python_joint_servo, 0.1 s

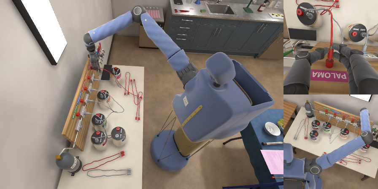R joints -42 125 14 81 -62 30 33, 714 -766 401, -4 1 -100, 29 96 0, 9, tips 0 -17 176, 15 12 178, -15 17 178. Torso joints 817. Base. Camera 657 349 1460, -21 -53 -82, -95 29 6
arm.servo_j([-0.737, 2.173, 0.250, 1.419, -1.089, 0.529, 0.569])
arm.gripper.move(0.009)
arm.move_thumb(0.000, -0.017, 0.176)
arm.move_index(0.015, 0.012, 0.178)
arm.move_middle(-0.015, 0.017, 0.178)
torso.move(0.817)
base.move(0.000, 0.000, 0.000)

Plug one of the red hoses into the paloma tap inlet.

arm.servo_j([-0.747, 2.175, 0.253, 1.413, -1.083, 0.529, 0.570])
arm.gripper.move(0.000)
arm.move_thumb(0.000, 0.007, 0.164)
arm.move_index(0.015, -0.007, 0.169)
arm.move_middle(-0.015, -0.003, 0.169)
